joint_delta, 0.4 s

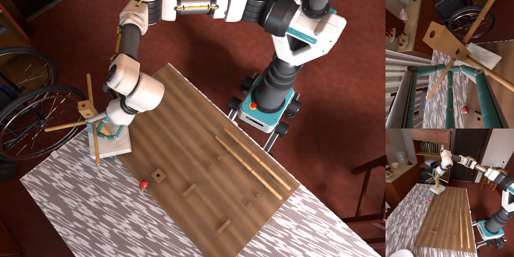R joints 118 49 -87 82 -124 99 69, 761 -415 227, 42 -52 -74, -55 50 -66, 10, tips 0 -19 199, 6 5 200, -7 5 199. Torso joints 186. Base. Camera 875 24 1083, -31 -19 -93, -53 85 0

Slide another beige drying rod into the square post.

R500500500500500500500517t500496500i511505499m491504500 B500500500
